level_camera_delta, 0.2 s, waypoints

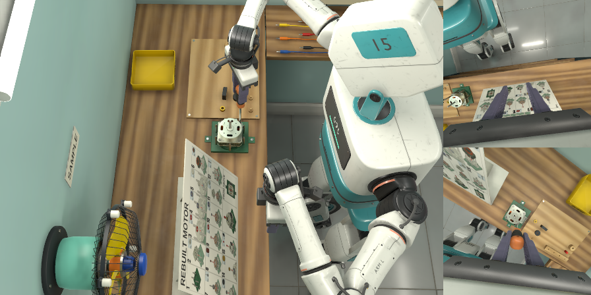R 48 1349 884, 0 100 0, -38 0 93, 31. L 121 1294 473, 0 100 0, -2 0 -100, 51. Base. Camera 1578, 0 89 46, 100 1 0

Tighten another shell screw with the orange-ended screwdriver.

R501499498500443500491 L500500500 B500500500
